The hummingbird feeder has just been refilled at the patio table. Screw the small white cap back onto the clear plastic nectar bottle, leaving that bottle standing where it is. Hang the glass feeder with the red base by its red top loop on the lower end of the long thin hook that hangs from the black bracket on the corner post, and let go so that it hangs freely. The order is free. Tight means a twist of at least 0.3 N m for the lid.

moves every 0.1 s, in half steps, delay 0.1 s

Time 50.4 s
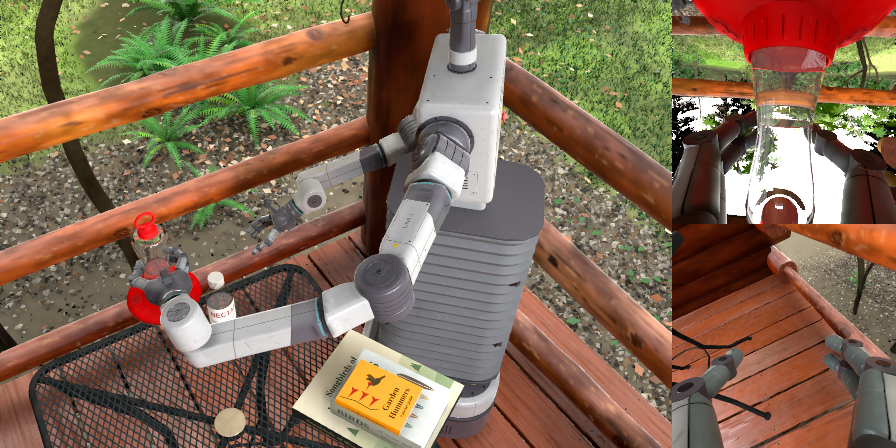C544 R434869607422557472481520596090t500446645i512553647m488553647e562808663 L401760489456520588411500455046t500532645i512468646m488469646e521739450

L529466613500508500500
L531472612500508500500
L536474612500508500500
L538482611500506500500
L540486607500504500500
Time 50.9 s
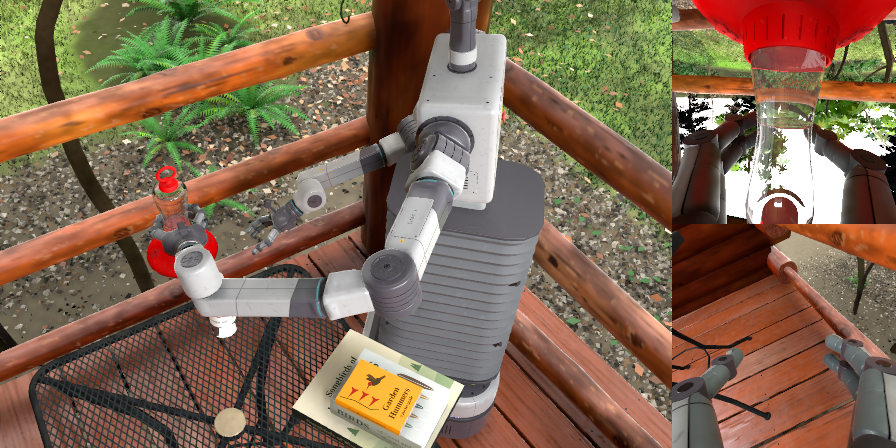C544 R434869607422557472480520596090t500446645i512553647m488553647e562808663 L408754517463521590408500462046t500532645i512468646m488469646e524735449

L543492607500504500500
L547494607
L551498609500504500500
L551500604
L554504603
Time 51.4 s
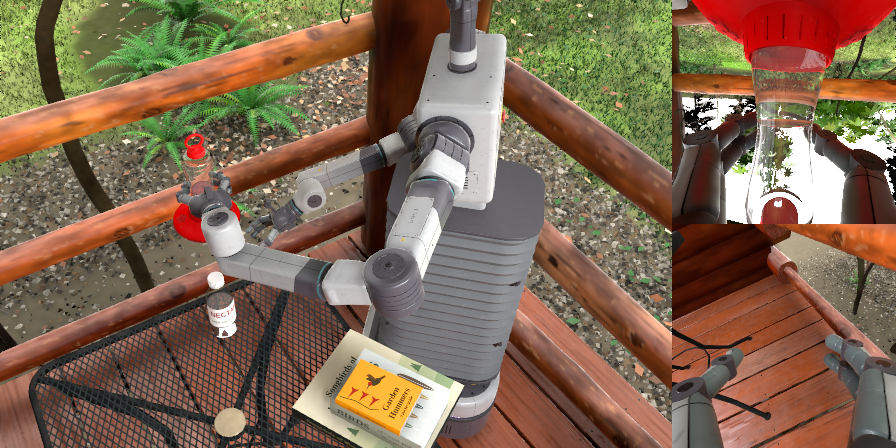C544 R434869607422557472480520596090t500446645i512553647m488553647e562808663 L419754544465521591406500465046t500532645i512468646m488469646e525734448

L557506602499502502500
L556506600
L557506601502502501500e476530515
L560506600
L561506598500502500500
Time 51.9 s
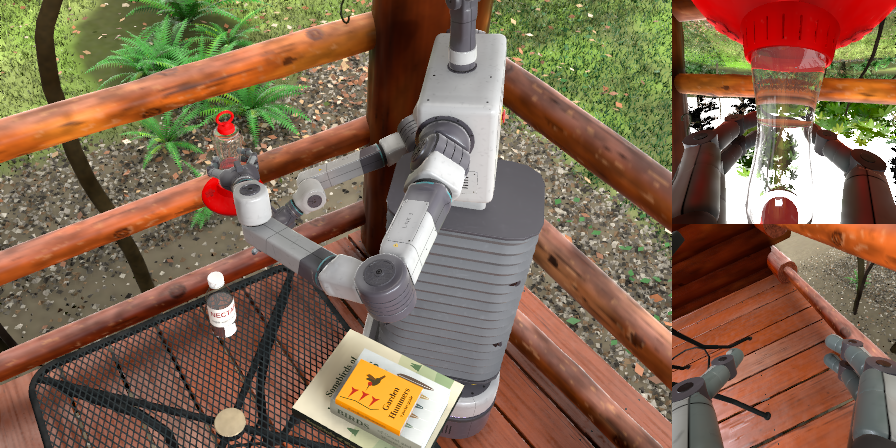C544 R434869607422557472481520596090t500446645i512553647m488553647e562808663 L433757571466520592406500466046t500532645i512468646m488469646e522740450

L562506596
L564506597500502500500
L566506598500504500500
L565504596
R502496501 L558502583499504502500
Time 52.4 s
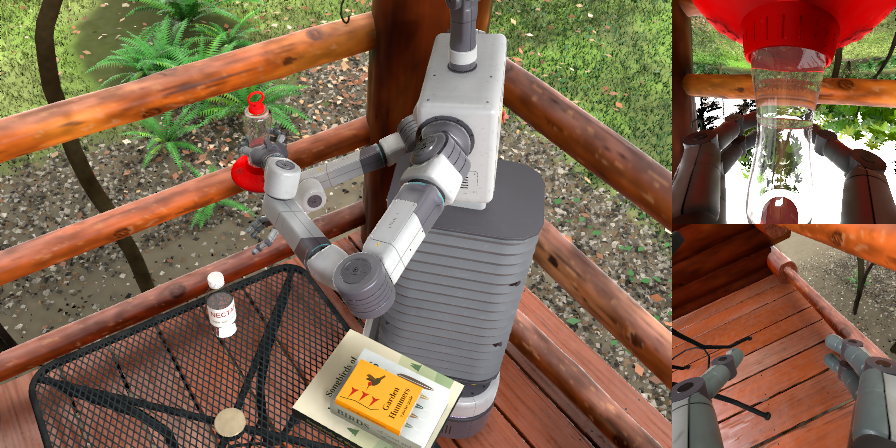C544 R434869607422557472481520596090t500446645i512553647m488553647e562808663 L449760596468520593406500467046t500532645i512468646m488469646e512746457

L555500575
L551498570500504500500
L560496579e430454556
L566500589498504499500e424460571
L573502593497504501500e422464583
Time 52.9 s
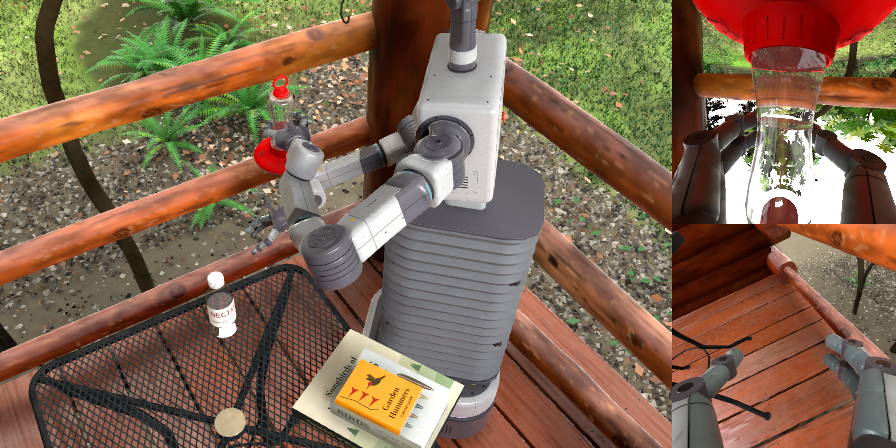C544 R434869607422557472481520596090t500446645i512553647m488553647e562808663 L463761616470519594405500470046t500532645i512468646m488469646e496736467

L571500592497504501500e427472590
L574498591e432480602
L575496590500502500500e439484606
L576496588500502500500e447488612
L574496587500502500500e456490617
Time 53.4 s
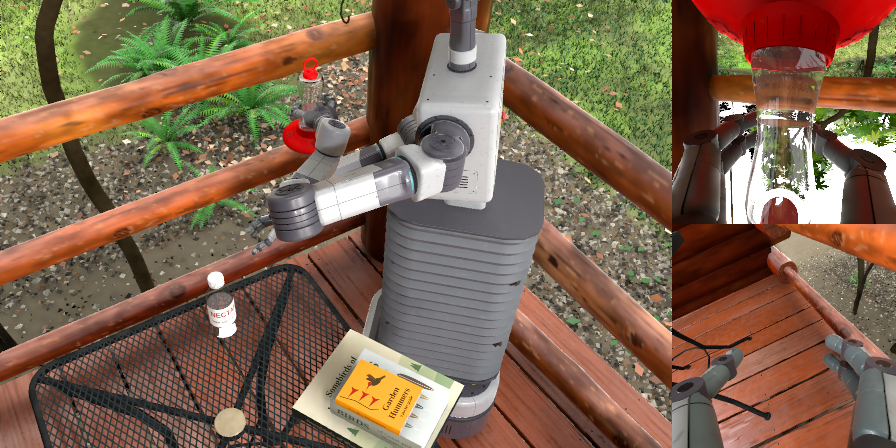C544 R434869607422557472481520596090t500446645i512553647m488553647e562809663 L482762639473520594404500473046t500532645i512468646m488469646e478730492

L577494589e464494623
L577492586498500499500e475492627
L579490585495500497500e485484630
L578488587489498494500e496470636
L574484582481496490500e507450628
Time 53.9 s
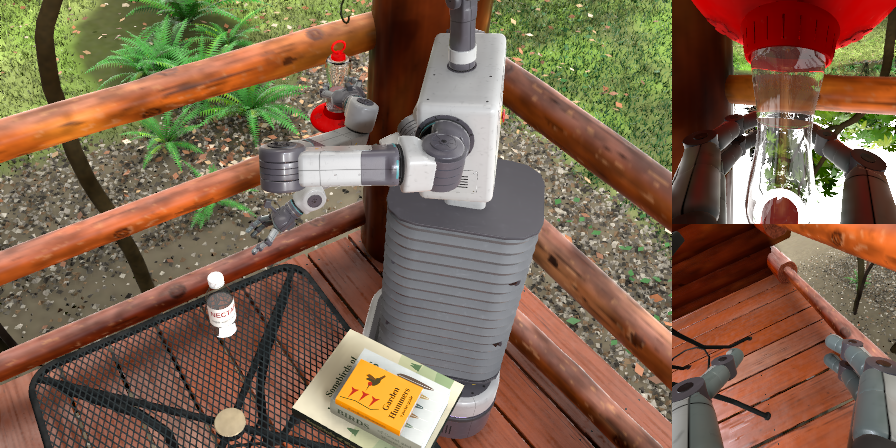C544 R434869607422557472481520596090t500446645i512553647m488553647e562809663 L501762662474523594404500473046t500532645i512468646m488469646e470727524

L574482578474496484500e520434624
L568482572471496482500e529426611
L562482562471496482500
L548484546475496487500
L531488528484498492500
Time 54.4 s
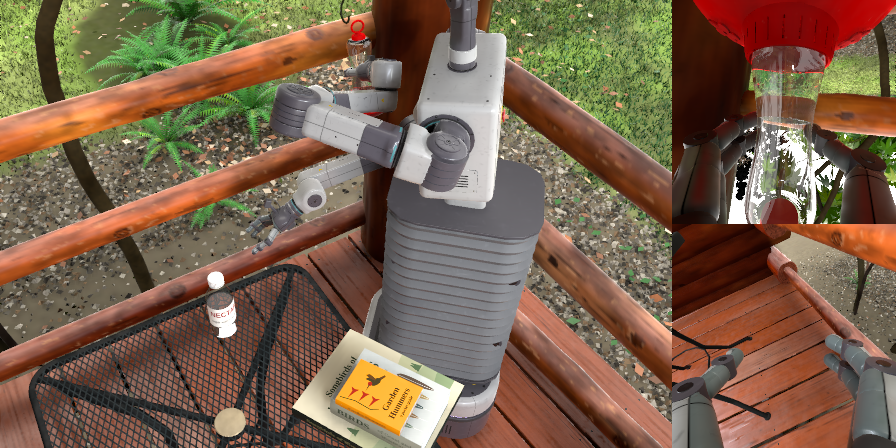C544 R434869608422557472480520596090t500446645i512553647m488553647e562809663 L518760680475547585405506469046t500532645i512468647m488469646e475712555

L514490512491498495500
hold
hold
hold
hold
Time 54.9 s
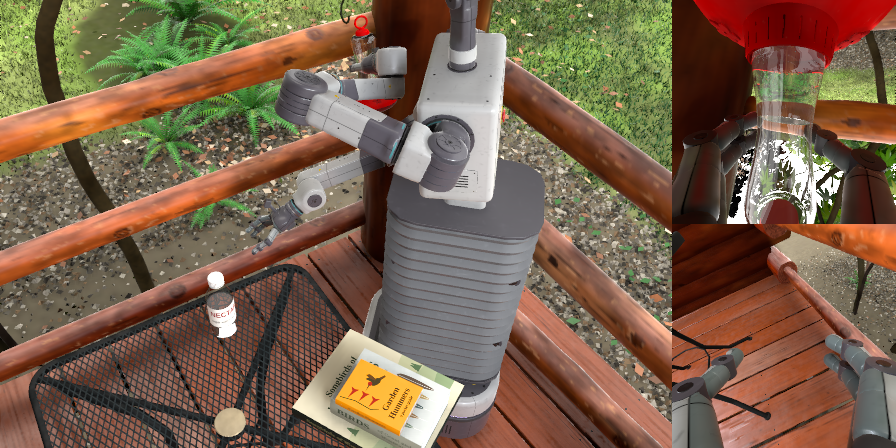C544 R434869607422557472480520596090t500446645i512553647m488553647e562809663 L520759683476553581406507467046t500532645i512468647m488469646e479708561

hold
L503496495
L502496492
hold
hold
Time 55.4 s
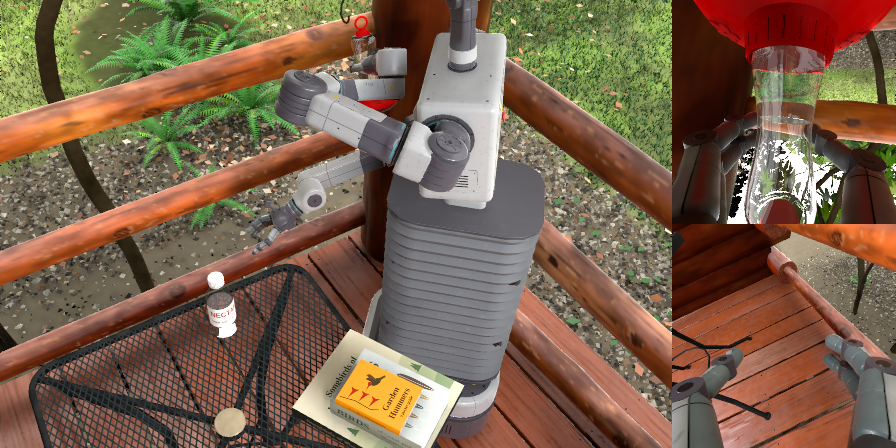C544 R434869608422557472480520596090t500446645i512553647m488553647e562809663 L520759683476553581406507467046t500532645i512468647m488469646e479708561

hold
L494496511
L488496523
L484496530
L484496530501502498500
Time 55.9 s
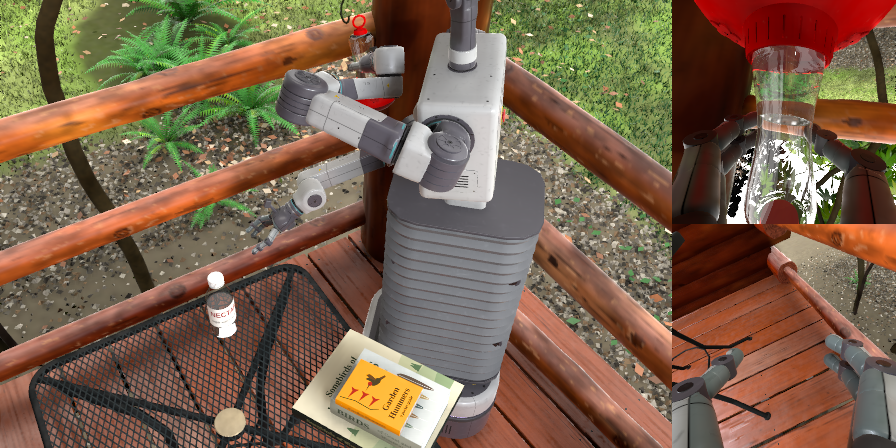C544 R434869607422557472480520596090t500446645i512553647m488553647e562809663 L518760686476553581406507467046t500532645i512468647m488469646e479708562

L485498528
L486500526
L488502523
L490504519
L489506517
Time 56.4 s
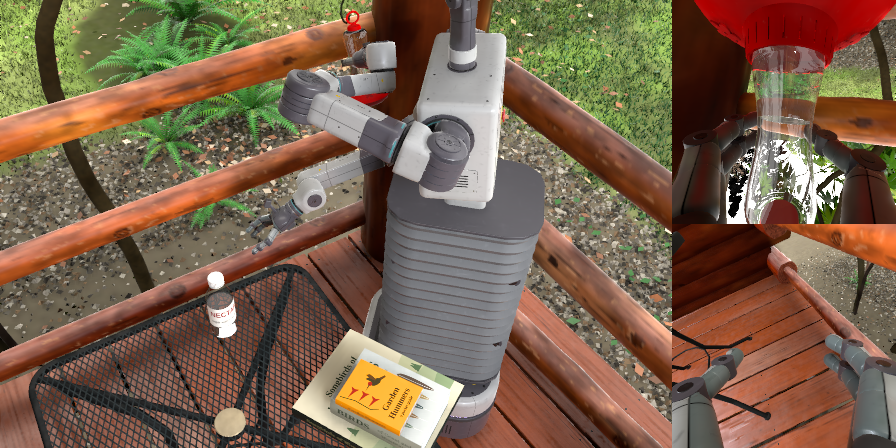C544 R434869608422557472480520596090t500446645i512553647m488553647e562809663 L514761694477553582406508468046t500532645i512468647m488469646e480710565

L490506515
L491510513e502508508
L493514512502500501500e503512511
L493516512504500502500e502518510
L491516513507500504500e500528509
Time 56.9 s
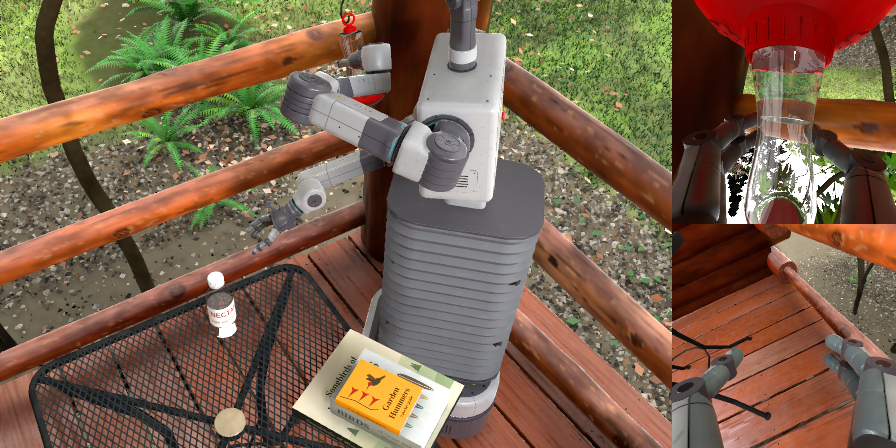C544 R434869608422557472481520596090t500446645i512553647m488553647e562809663 L512765698476552582406508468046t500532645i512468647m488469646e481713568

L485516519513500509500
L484514526520500513500
L481512531527500517500
L481508531529500518500
L481506528527500517500
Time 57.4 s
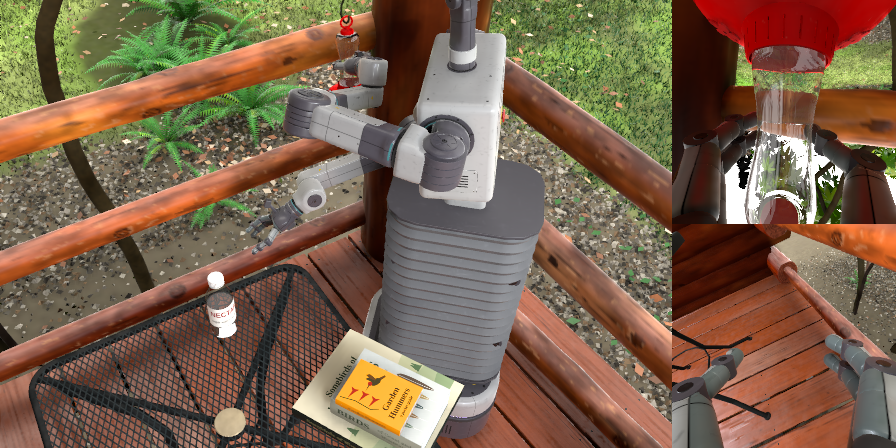C544 R434869608422557472480520596090t500446645i512553647m488553647e562809663 L507769706472535589405503469046t500532645i512468647m488469646e481725571

L486504522522500514500
L494500511514500508500
hold
L504494497
hold
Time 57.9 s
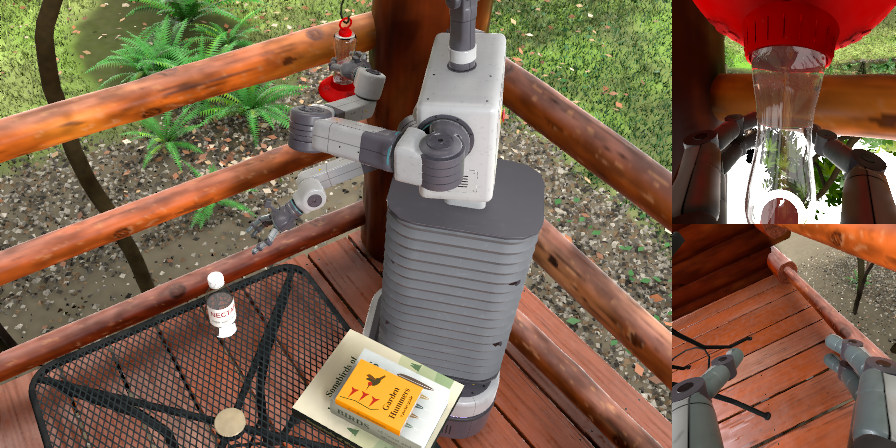C544 R434869608422557472480520596090t500446645i512553647m488553647e562809663 L504771710470521593405500469046t500531645i512468647m488469646e483737572

hold
L502498496
L502502496
L502506496
L502506496
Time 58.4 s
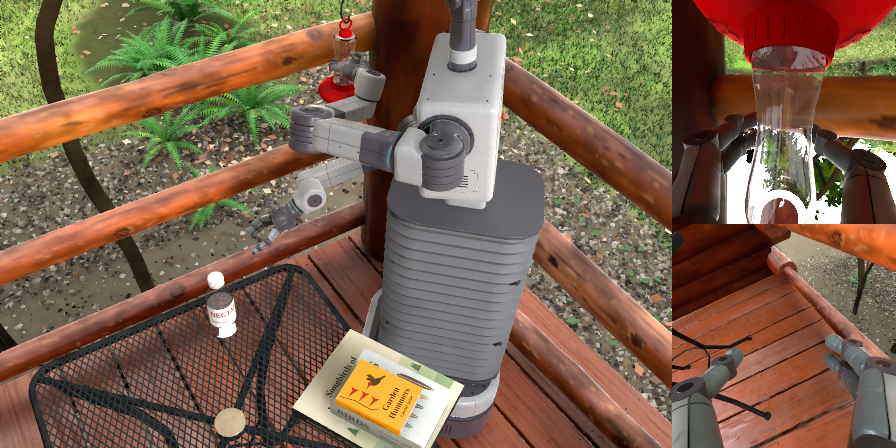C544 R434869608422557472480520596090t500446645i512553647m488553647e562809663 L504771710470521593405500469046t500531645i512468647m488469646e483738572

L502506496
L502506496
L502494496
hold
hold
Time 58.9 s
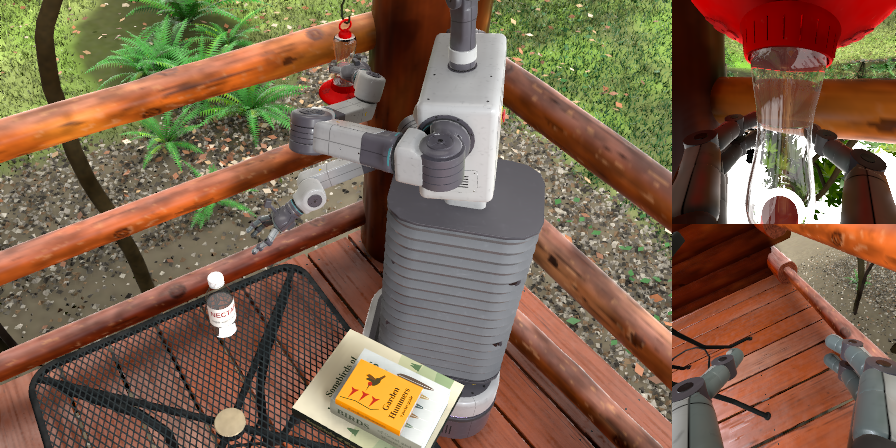C544 R434869607422557472480520596090t500446645i512553647m488553647e562809663 L504772710470521593405500469046t500531645i512468647m488469646e483739572

L501496498
Lt500474492i500524493m500522494
hold
Lt500476493i500521494m500519495
Lt500489497i500510498m500509498
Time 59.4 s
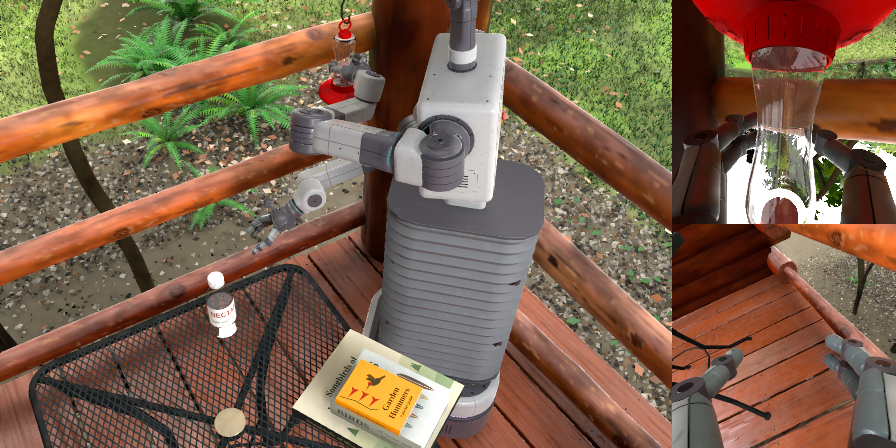C544 R434869608422557472480520596090t500446645i512553647m488553647e562809663 L504772710470521593405500469046t500532645i512469646m488470646e483739572

Lt500500499i500499500m500499500
Lt500501500
Lt500501500i500498500m500498500
L502498496t500501500i500498500m500498500
Lt500503500i500496500m500496500
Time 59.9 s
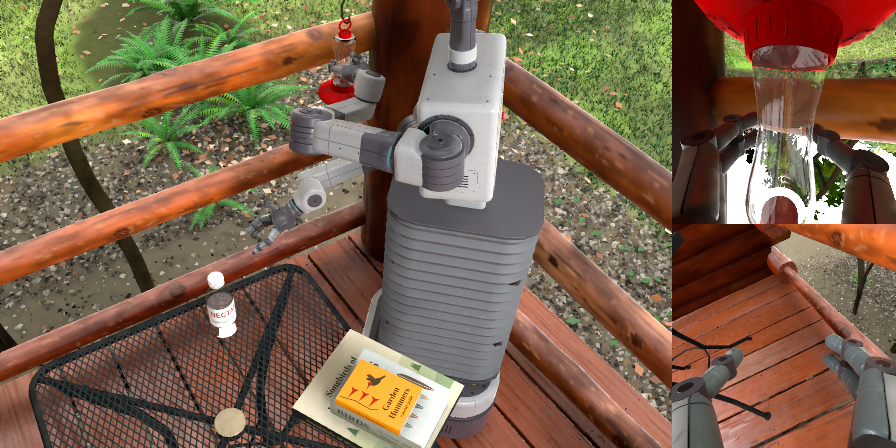C544 R434869608422557472480520596090t500446645i512553647m488553647e562809663 L504772710470521593405500469051t500535645i512466646m488467646e483739572

Lt500509500i500491500m500490500
Lt500514500i500486500m500486500
Lt500517500i500483500m500483500
Lt500517500i500484500m500483500
Li500489500
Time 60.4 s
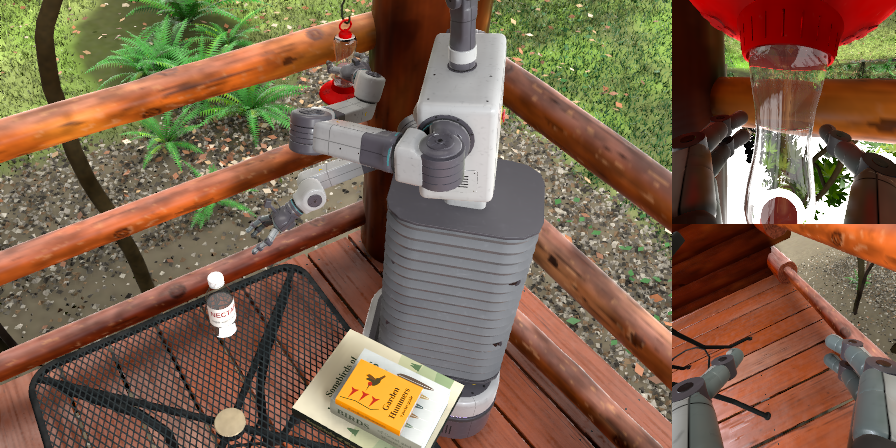C544 R434869607422557472480520596090t500446645i512553647m488553647e562809663 L504773710470521593405500469083t500551645i512450647m488451647e483739572

hold
hold
hold
hold
hold
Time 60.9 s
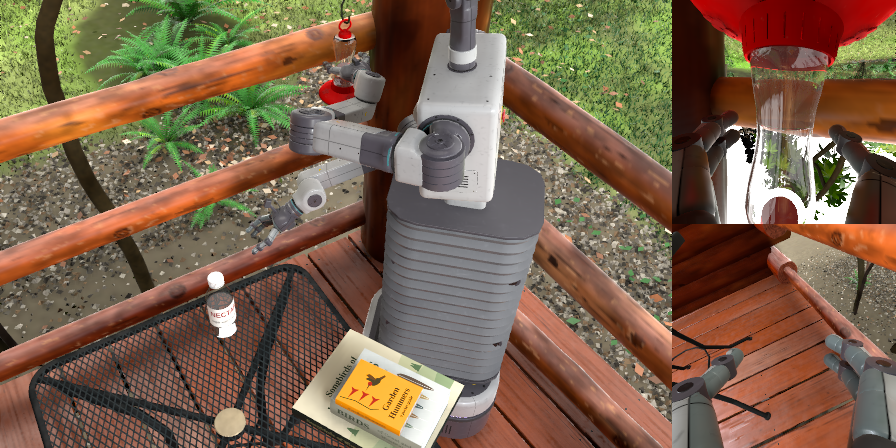C544 R434869608422557472480520596090t500446645i512553647m488553647e562809663 L504773710470521593405500469100t500559645i512442647m488442646e483739572

hold
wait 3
L506496485
L513496466
L517496448
L518496437
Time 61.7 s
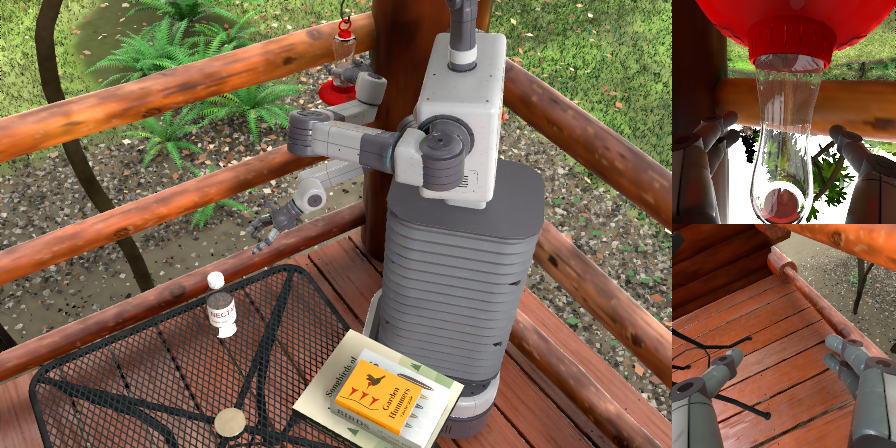C544 R434869608422557472480520596090t500446645i512553647m488553647e562809663 L506773706470521593405501469100t500559645i512442647m488442646e482739570

L512492430e475492453
L502490424e473486445
L488486421e470484432
L476482417e472484421
L477482429e478484427
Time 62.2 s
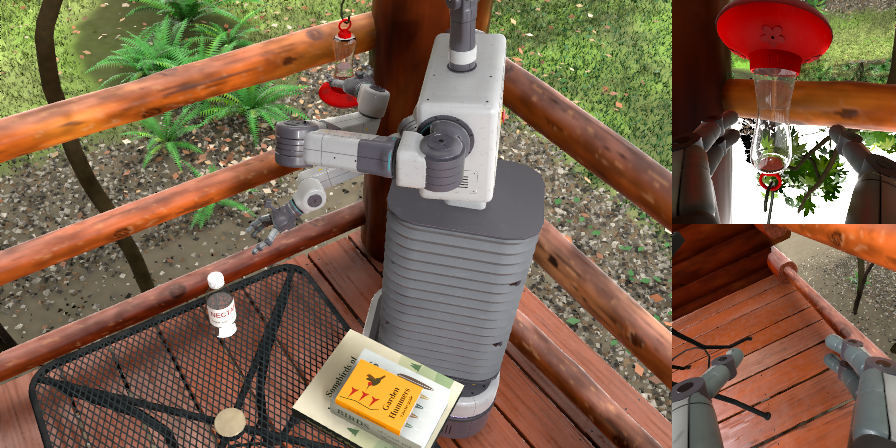C544 R434869607422557472480520596090t500446645i512553647m488553647e562809663 L506771687470521593405500469100t500559645i512442647m488442646e475737557

L482486445e485488442
L490492468e492494464
L496496486
hold
hold
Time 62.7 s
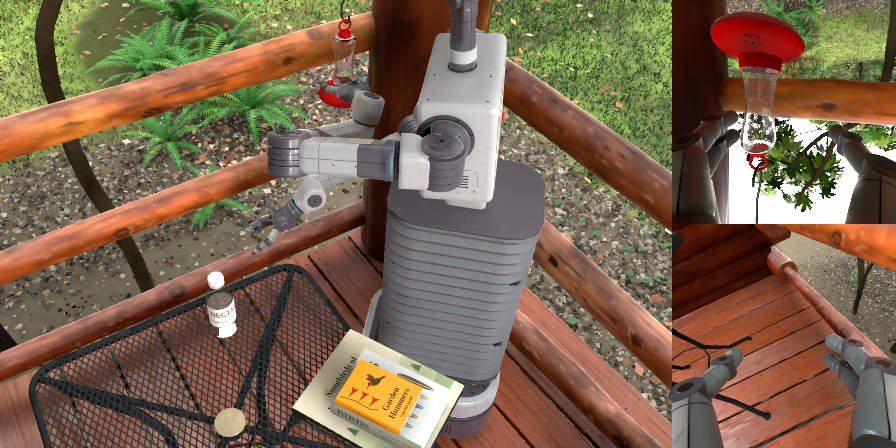C544 R434869607422557472480520596090t500446645i512553647m488553647e562809663 L502769677470521593405500469100t500559645i512442647m488442646e472734545

hold
hold
hold
hold
hold
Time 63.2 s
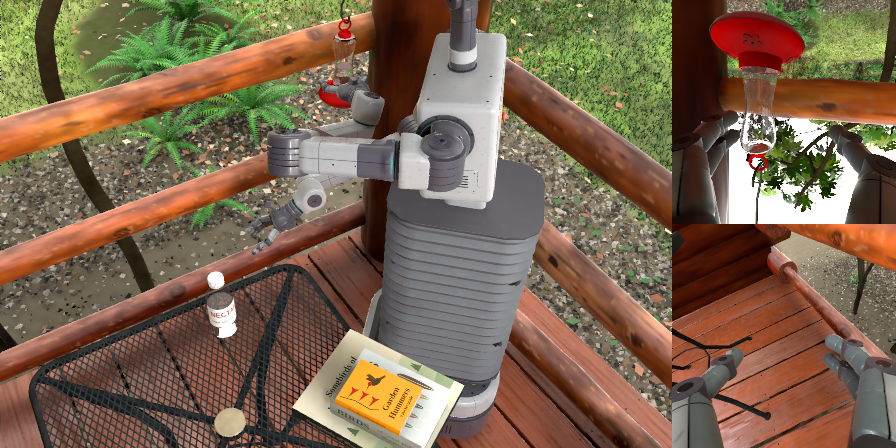C544 R434869607422557472480520596090t500446645i512553647m488553647e562809663 L502769678470521593405500469100t500559645i512442647m488442646e472734545

hold
hold
hold
hold
hold
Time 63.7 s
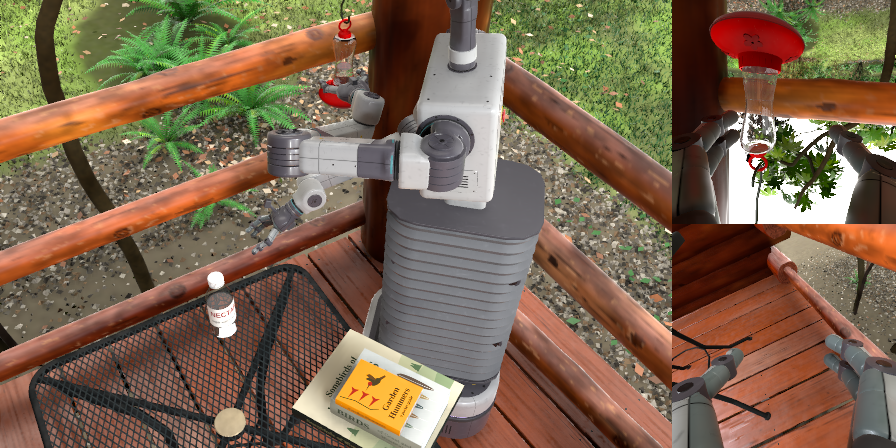C544 R434869607422557472480520596090t500446645i512553647m488553647e562809663 L502769678470521593405500469100t500559645i512442647m488442646e472734545

done
